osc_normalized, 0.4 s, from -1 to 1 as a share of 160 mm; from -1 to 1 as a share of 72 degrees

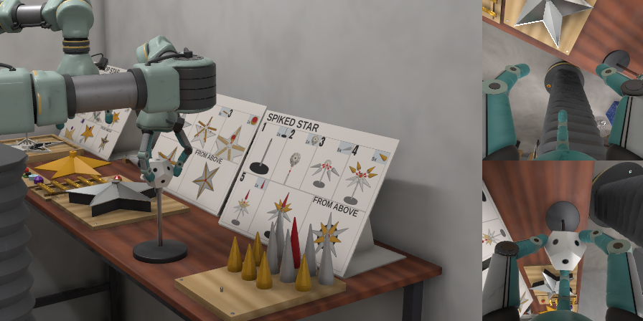R 519 -90 171, -1 0 -100, -73 68 1, 58, tips 0 -34 146, 36 16 146, -30 22 146. L 488 159 253, 0 0 -100, 71 -70 0, 113, tips 0 65 146, 56 -32 147, -56 -32 147. Base. Camera -464 -1342 595, 68 69 -25, 72 -70 0

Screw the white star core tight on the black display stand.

[-0.011, -0.005, 0.006, -0.001, 0.001, -0.404, 0.40, 0.000, 0.000, 0.000, -0.009, 0.018, 0.000, -0.011, -0.015, -0.001, 0.000, 0.000, 0.000, 0.000, 0.000, 0.000, -0.60, 0.000, 0.000, 0.000, 0.000, 0.000, 0.000, 0.000, 0.000, 0.000, 0.000, 0.000, 0.000]
